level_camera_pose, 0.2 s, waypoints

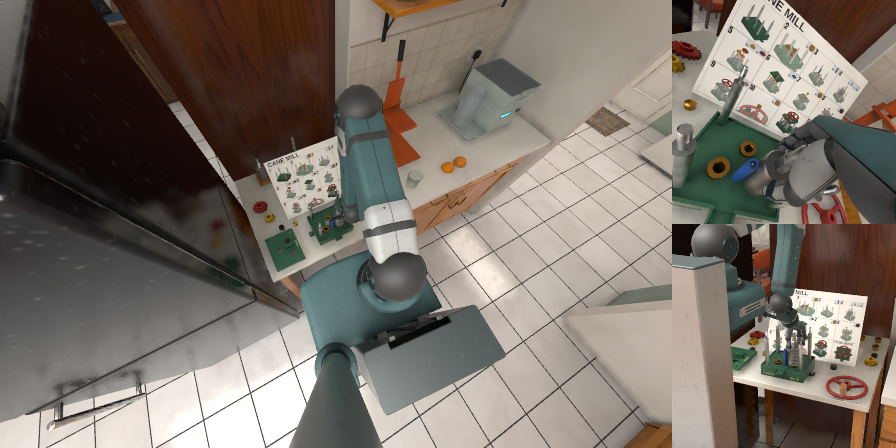R 15 882 474, -5 100 -4, -16 3 99, 41, tips 16 19 124, 24 74 126, 7 74 125. Base. Camera 1006, 0 90 44, 100 0 0
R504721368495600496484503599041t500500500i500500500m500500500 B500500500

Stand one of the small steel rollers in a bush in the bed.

R504721368496600496484503599025t501515497i499492498m500493498
